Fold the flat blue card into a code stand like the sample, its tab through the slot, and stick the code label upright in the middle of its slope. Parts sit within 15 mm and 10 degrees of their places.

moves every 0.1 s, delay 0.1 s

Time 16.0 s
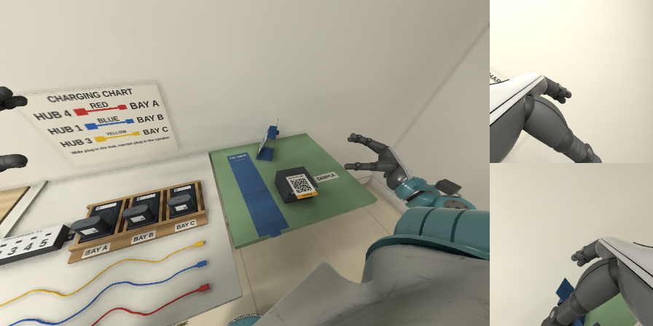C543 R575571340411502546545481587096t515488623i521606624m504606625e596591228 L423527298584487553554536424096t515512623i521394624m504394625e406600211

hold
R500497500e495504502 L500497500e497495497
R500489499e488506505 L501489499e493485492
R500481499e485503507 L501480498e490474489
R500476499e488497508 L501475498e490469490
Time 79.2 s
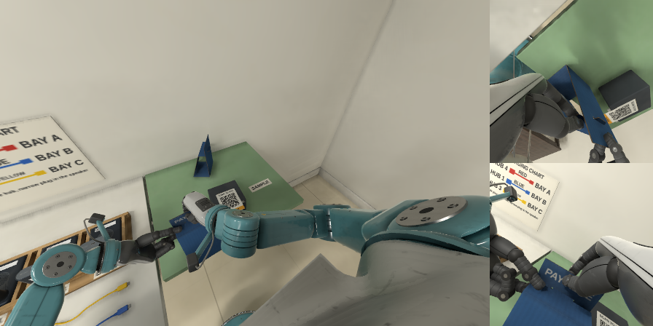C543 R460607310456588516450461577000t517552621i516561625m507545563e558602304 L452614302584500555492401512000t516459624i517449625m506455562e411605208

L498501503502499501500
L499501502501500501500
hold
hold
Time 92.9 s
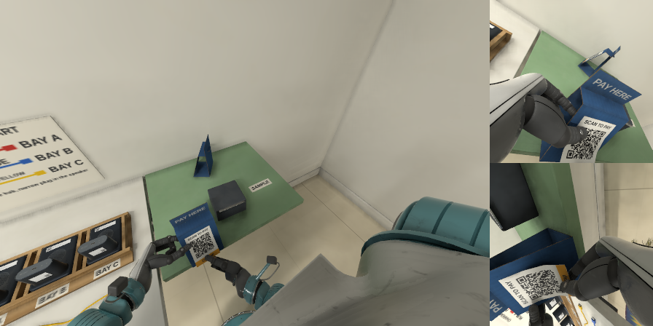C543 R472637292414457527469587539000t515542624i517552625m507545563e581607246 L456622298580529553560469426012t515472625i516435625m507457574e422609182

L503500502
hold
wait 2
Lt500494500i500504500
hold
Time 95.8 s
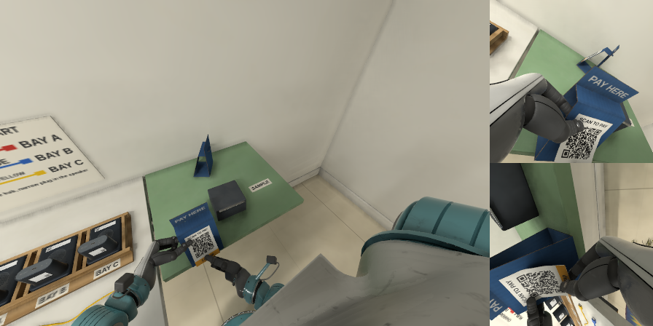C543 R472637293414457527469587539000t515542624i517553625m507545563e581607246 L457622299580529553560469426000t515462623i517451624m507456563e424610184

Rt500498500i500502500 L500500500
Rt501498500i500502500
Rt501497500i500503500
Rt500492500i499508500m500498503
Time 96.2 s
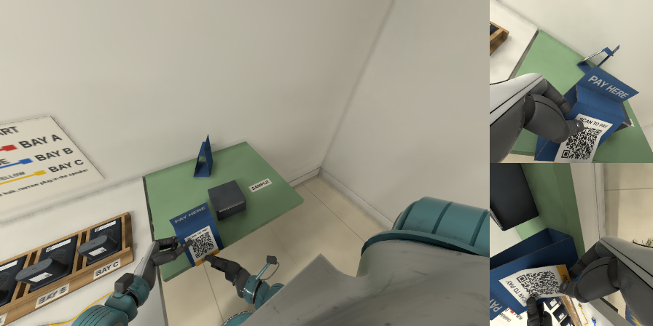C543 R472637293414457527469587539000t515540624i517555625m507545563e581607246 L457622299580529553560469426000t515462623i517451624m507455563e424610184

Ri499510499m500499504
Ri498510499m500499508
Rt500497500
Ri498505500
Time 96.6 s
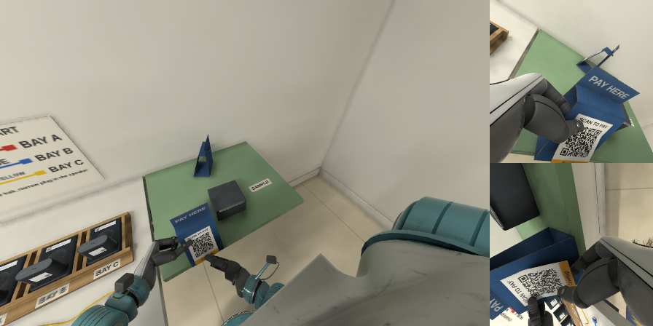C543 R472636293414457527469586540006t515533624i516564624m507544569e581607246 L457622299580529553560469426000t515462623i517451624m507455563e424610184

Rm499500502
Ri499502501m499500502
hold
R502502499i499500501m500500502
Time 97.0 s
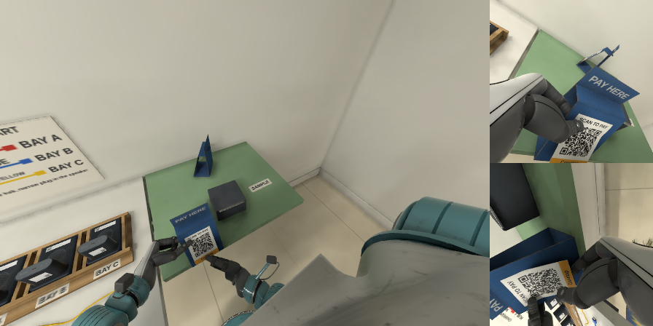C543 R472636293414457527469586540008t515532624i515566625m506543572e581607246 L457622299580529553560469426000t515462623i517451624m507455563e424610184

R503503498
R505503498i500498500
R506503498i500497500
R510503496i500496500
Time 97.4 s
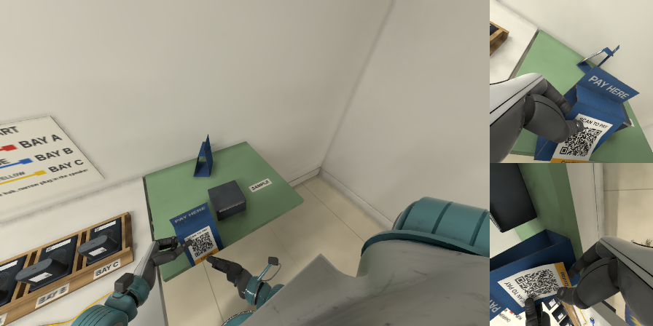C543 R473637292414457527469587539008t515532624i515566626m506543574e582607246 L457622299580529553560469426000t515462623i517451624m507455563e424610184

R518506492
R524503490 L498500504501500501500
R527495490 L494499510504500503500
R527482490 L491498515506500504500
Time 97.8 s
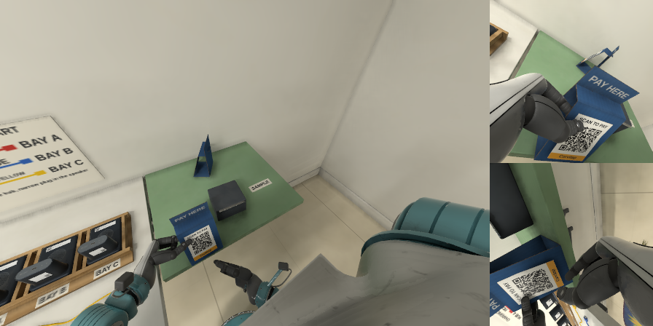C543 R481639289414457527469587539006t515532624i515562626m506543574e588604248 L456622301579529554561471426000t515462623i517451624m507455563e424610184

R528469491e529474486 L490498516507500504500
R525465493 L492499512506500503500
R520470494 L496500505503500502500
R513480497 L499500501
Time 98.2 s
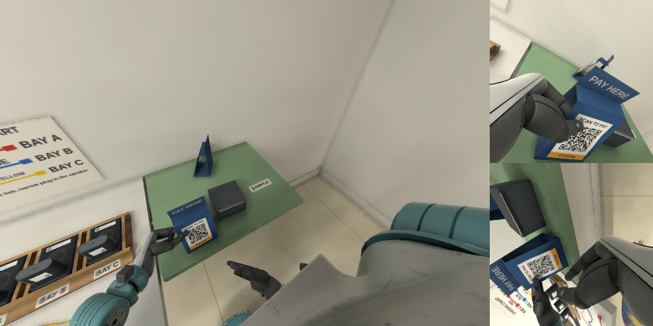C543 R492627285413458527470587539006t515532624i515562626m506543574e599594243 L453622306578528556562480424000t515462623i517451624m507455563e421610189

R506491499
hold
hold
hold
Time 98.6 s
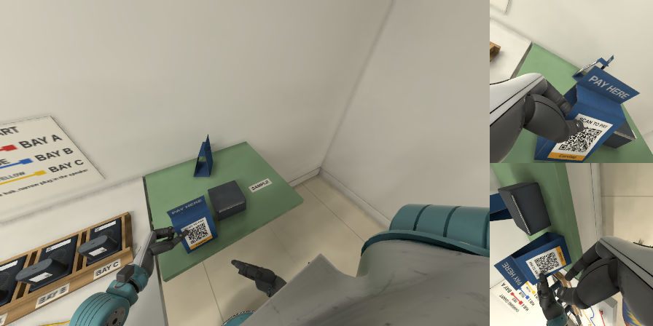C543 R495623284414457527469587539006t515532624i515562626m506543574e603590242 L453621306578528556562481424000t515462623i517451624m507455563e421610189

L501508499t504481492i504518491
L501516497t504484494i503514493
L502523496t502487495i502511495
R500500500 L504528495t498489496i502509496
